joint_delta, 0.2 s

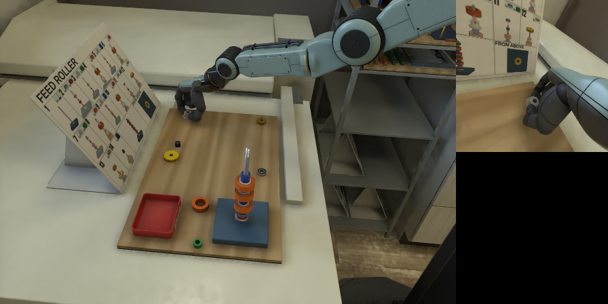R joints 36 44 27 -8 -31 28, 709 -431 14, 18 8 -98, 57 -82 4, 8, tips 22 36 128, 24 74 130, 8 52 82, -13 48 73. Torso joints 830. Base. Camera 660 532 663, -7 -77 -64, -100 6 3

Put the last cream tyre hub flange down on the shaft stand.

R500498506501496499492t501505498i501493497m500500497r500501498 B500500500
